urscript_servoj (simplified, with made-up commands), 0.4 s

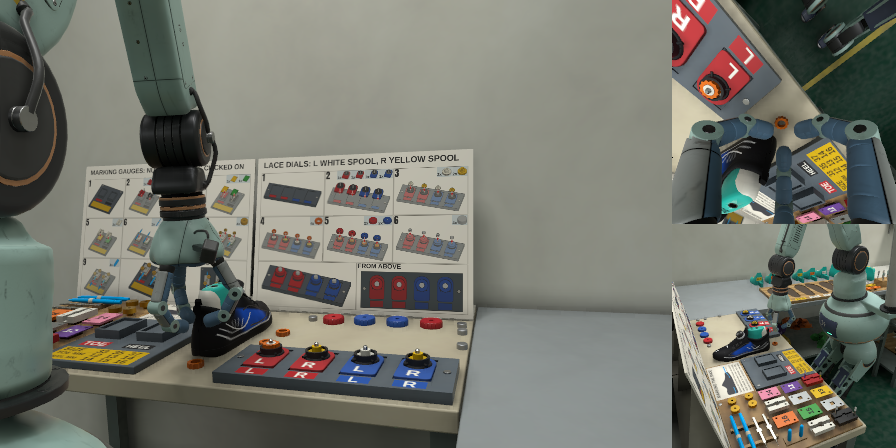R joints -11 18 132 -7 20 -94, 337 64 64, 3 -1 -100, -35 94 -2, 26, tips 0 -21 132, 18 10 132, -19 11 133. Torso joints 261. Base. Camera -264 -337 265, 95 31 -10, 30 -95 -4
servoj([-0.1848, 0.3172, 2.3018, -0.1198, 0.3447, -1.6364])
rq_move(208)
set_thumb([0.000, -0.021, 0.132])
set_index([0.018, 0.010, 0.132])
set_middle([-0.019, 0.011, 0.133])
set_torso([0.261])
set_base([0.000, 0.000, 0.0000])

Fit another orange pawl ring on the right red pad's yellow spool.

servoj([-0.2043, 0.4469, 2.2406, -0.1413, 0.2623, -1.7154])
set_index([0.019, 0.010, 0.132])
set_middle([-0.018, 0.010, 0.133])
set_base([0.000, 0.000, -0.0003])
